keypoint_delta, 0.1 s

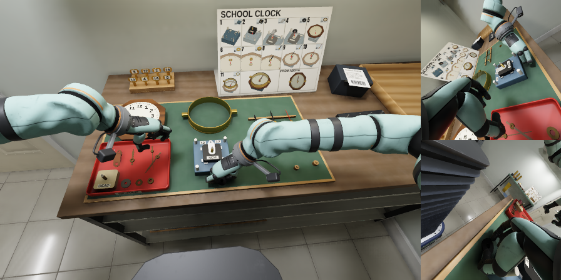R 39 509 219, -1 100 3, -98 0 -21, 12, tips 14 22 90, 14 57 91, 6 37 56. L -141 411 279, 1 100 1, -82 1 -58, 18, tips 14 -18 90, 14 -61 91, 5 -37 62. Base. Head -5 46. Camera 520, 1 81 58, 100 -1 0

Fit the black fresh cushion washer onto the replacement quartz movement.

R500497500488501498512501503t500503499i501497499m500500499 L500500500496500497504500502t500500500i499500500m500500499 B500500500
